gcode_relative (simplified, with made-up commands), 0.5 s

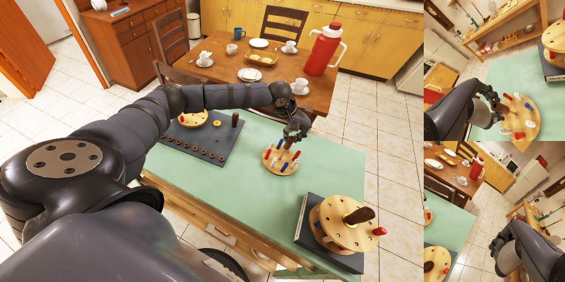R 530 -275 405, 0 0 -100, 100 0 0, 0, tips 21 44 80, 18 48 125, 6 44 75, -10 40 66, -23 39 60. L 612 76 155, -1 0 -100, -70 72 1, 16, tips 15 -30 124, 24 -60 125, 6 -61 125, -10 -43 55, -22 -42 51. Base. Head 39 52. Camera 109 46 674, 47 38 -79, 63 -78 0

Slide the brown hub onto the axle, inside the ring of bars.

T2 G91 G1 X-0.2 Y-0.3 Z-5.1 A0.0 B0.0 C0.0 S0.8
